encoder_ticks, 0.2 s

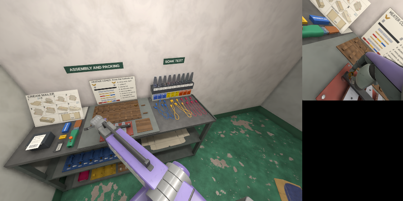R joints -8 85 73 -18 -52 31, 706 61 877, -1 0 -100, 96 -28 -1, 0, tips 9 39 121, 18 61 122, 7 32 70, -8 29 64, -17 31 56. Torso joints 626. Base. Camera 20 115 1618, 59 -52 -62, -66 -75 0
1959,3016,73,1849,1455,2396,0,9,39,121,18,61,122,7,32,70,-8,29,64,-17,31,56,626,0,0,2048

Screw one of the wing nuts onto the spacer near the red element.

1906,3021,105,1669,1272,2810,0,26,79,93,22,28,105,7,32,70,-9,29,62,-16,31,57,626,0,0,2048
